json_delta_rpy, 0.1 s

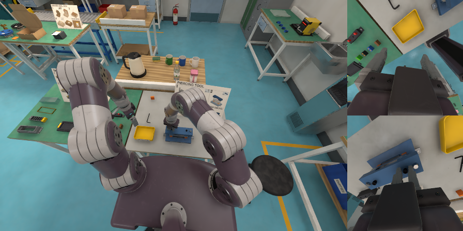R 404 63 128, 0 -1 -100, 24 97 -1, 19. L 380 311 262, -1 -1 -100, -70 -71 1, 94. Base. Camera 12 9 920, 54 5 -84, 10 -99 0

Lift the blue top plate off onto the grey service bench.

{"right": {"position": {"x": 0.2, "y": -1.6, "z": 3.1}, "rotation": {"roll": 0.0, "pitch": -0.2, "yaw": -0.9}, "grip": 0.28}, "left": {"position": {"x": 0.6, "y": -4.3, "z": -2.1}, "rotation": {"roll": 0.0, "pitch": -0.2, "yaw": -1.0}}}
